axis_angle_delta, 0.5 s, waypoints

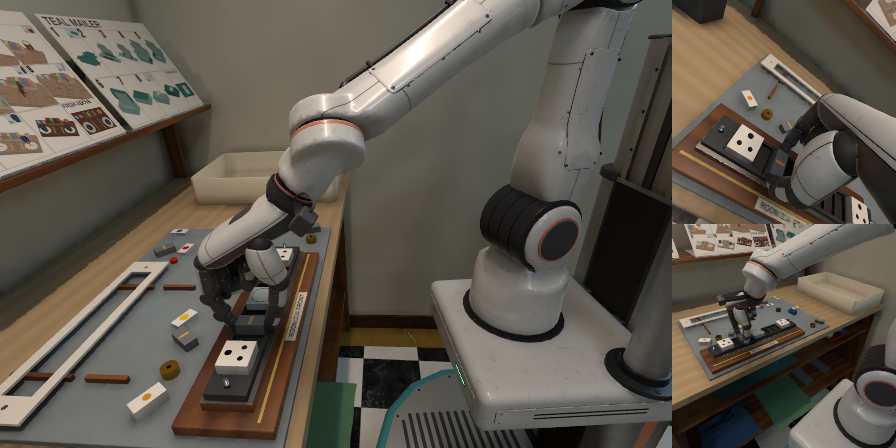R 513 104 75, -1 0 -100, 99 -10 -1, 23, tips 21 36 176, 22 96 178, 9 64 89, -14 61 79, -31 59 72. Base. Camera 371 519 429, 1 -90 -45, -100 2 -6

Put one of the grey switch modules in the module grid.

position: 0.0 0.0 0.0; gripper: 3.2; thumb: 0.0 -0.7 0.0; index: 0.0 0.8 0.0; middle: 0.0 -0.1 0.3; ring: 0.0 -0.1 0.2; little: 0.0 -0.1 0.2
